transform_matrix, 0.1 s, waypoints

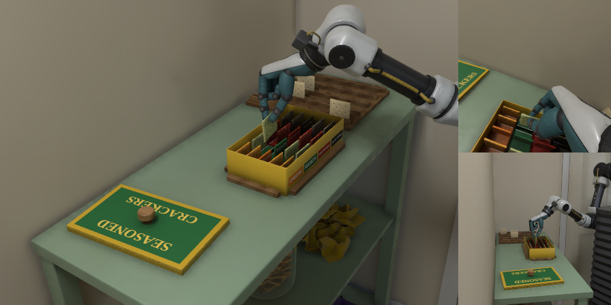R 524 -246 114, 23 20 -95, 80 -60 7, 0, tips 15 37 124, 17 53 125, 6 45 63, -10 42 56, -22 42 51. Base. Camera 483 716 589, 11 -86 -50, -99 -10 -5
matrix: 0.557 0.799 0.228 0.524 0.777 -0.598 0.196 -0.246 0.293 0.068 -0.954 0.114; gripper: 0.000; thumb: 0.015 0.037 0.124; index: 0.017 0.053 0.125; middle: 0.006 0.045 0.063; ring: -0.010 0.042 0.056; little: -0.022 0.042 0.051
base: 0.000 0.000 0.000

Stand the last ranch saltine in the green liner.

matrix: 0.556 0.799 0.230 0.524 0.776 -0.598 0.199 -0.246 0.297 0.068 -0.952 0.089; thumb: 0.016 0.048 0.120; index: 0.018 0.042 0.121; middle: 0.006 0.044 0.063; ring: -0.010 0.042 0.057; little: -0.021 0.041 0.051
